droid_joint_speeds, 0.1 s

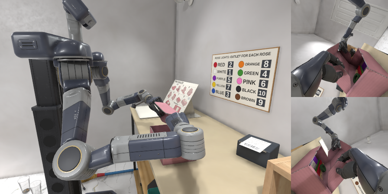R joints 71 46 -66 75 123 -91 -112, 462 -225 147, 38 66 -64, -27 74 61, 1, tips 12 38 124, 23 57 126, 8 52 126, -11 43 56, -22 42 51. L joints 63 24 -80 105 90 -53 -89, 444 -13 145, 49 -59 -64, 13 78 -61, 2, tips 10 -36 124, 26 -54 126, 6 -52 124, -10 -43 56, -22 -42 51. Torso joints 566. Base. Camera 275 -780 414, 11 97 -21, 99 -11 -2

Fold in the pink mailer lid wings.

[0.06, 0.05, -0.13, 0.01, 0.08, 0.04, -0.05, 1.00, 0.000, 0.000, 0.000, -0.005, -0.011, -0.005, 0.000, 0.000, 0.000, 0.000, 0.000, 0.000, 0.000, 0.000, 0.000, 0.09, -0.07, -0.05, 0.01, 0.00, -0.03, -0.09, 0.99, 0.017, -0.004, -0.002, 0.010, -0.011, 0.002, 0.000, -0.012, 0.015, 0.000, 0.000, 0.000, 0.000, 0.000, 0.000, -0.002, 0.000, 0.000, 0.00]
